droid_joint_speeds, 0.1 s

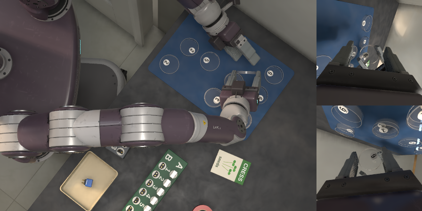R joints -5 57 4 77 -103 -48 30, 618 21 73, 27 75 -61, -94 5 -35, 58. L joints 0 29 36 86 124 36 119, 610 75 88, 68 -50 -54, 43 -32 84, 74. Torso joints 611. Base. Camera 387 -253 1326, -1 14 -99, 100 6 0

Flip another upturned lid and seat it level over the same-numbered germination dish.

[0.17, 0.46, -0.29, -0.70, -0.82, -0.22, 0.10, 0.42, 0.04, -0.21, 0.17, 0.09, -0.11, -0.05, -0.69, 0.21, 0.000, 0.000, 0.000, 0.00]
